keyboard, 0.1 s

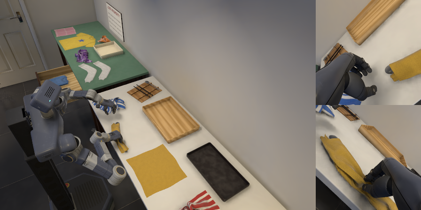R -301 1330 1107, 18 97 18, 69 -26 68, 0, tips 15 39 125, 22 52 126, 4 50 126, -13 47 121, -28 49 109. L -380 1256 1330, 0 100 0, -94 0 -34, 34, tips 15 -22 125, 21 -71 126, 4 -71 125, -13 -72 122, -28 -73 109. Base. Camera 2159, 0 66 75, 100 0 0

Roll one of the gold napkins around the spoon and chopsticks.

R> d3 r2 w2
